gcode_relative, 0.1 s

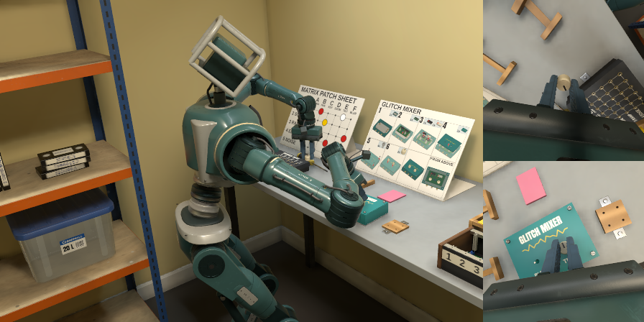R 448 -142 79, 51 10 -86, 16 -99 -2, 13. L 389 204 111, 0 0 -100, -76 65 0, 23. Base. Camera -231 -1509 828, 19 91 -37, 97 -24 -9

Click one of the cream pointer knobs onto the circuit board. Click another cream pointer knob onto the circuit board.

T2 G91 G1 X0.0 Y0.0 Z0.0 A0.0 B0.0 C0.0 S0.3
